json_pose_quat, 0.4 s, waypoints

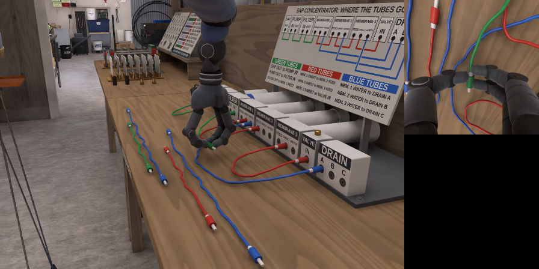R 598 -511 38, -2 0 -100, 100 -2 -2, 4, tips 0 -17 158, 15 8 161, -15 12 160. Base. Camera 63 -1278 391, 53 79 -32, 83 -56 0
{"arm": {"position": [0.598, -0.511, 0.038], "rotation": [0.010, -0.716, -0.698, 0.007], "gripper": 0.004, "thumb": [0.000, -0.017, 0.158], "index": [0.015, 0.008, 0.161], "middle": [-0.015, 0.012, 0.160]}, "base": [0.000, 0.000, 0.000]}

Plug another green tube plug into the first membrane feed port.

{"arm": {"position": [0.662, -0.444, 0.074], "rotation": [0.000, -0.568, -0.823, 0.001], "gripper": 0.000, "thumb": [0.000, -0.001, 0.149], "index": [0.015, -0.007, 0.151], "middle": [-0.015, 0.000, 0.153]}}
